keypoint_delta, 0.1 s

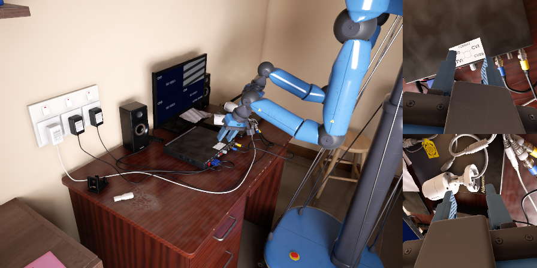R 233 581 1349, -33 94 13, 82 35 -45, 46. L 122 626 1133, -38 90 22, 87 26 43, 40. Base. Camera 708, 2 48 88, 100 -3 0

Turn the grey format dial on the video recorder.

R459499520545518518523501482 L515508539489510434509498411 B500500500
